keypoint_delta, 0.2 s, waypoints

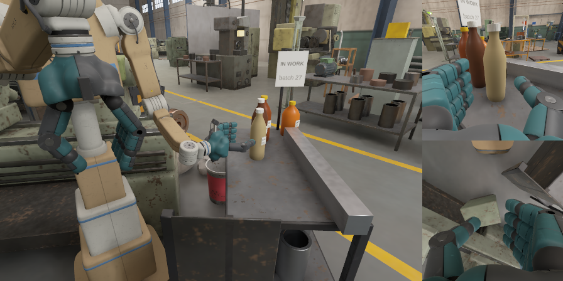R -216 200 383, 0 100 0, 86 0 52, 50, tips 0 -40 180, 43 36 183, 14 36 183, -14 36 183, -43 36 183. L 121 412 919, 81 4 58, 58 3 -81, 92, tips 0 60 180, 43 -57 183, 14 -57 183, -14 -57 183, -43 -57 183. Camera 539, -1 42 91, 100 2 0

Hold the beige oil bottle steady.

R500500500503500502495500498t500500500i500500500m500500500r500500500l500500500 L511506505501519493498524502t500501500i500500500m500500500r500500500l500500500
